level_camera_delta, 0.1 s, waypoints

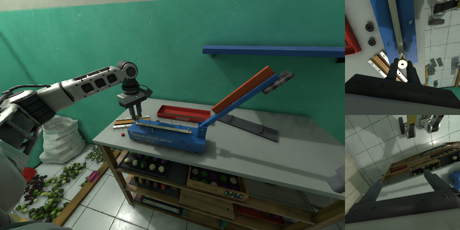R 338 206 74, 0 100 0, -93 0 38, 110. L -169 308 449, 0 100 0, -60 0 -80, 22. Base. Camera 427, 0 56 83, 100 0 0

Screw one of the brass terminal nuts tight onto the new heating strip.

R500500500501499500500 L499508501500500500478 B500500500
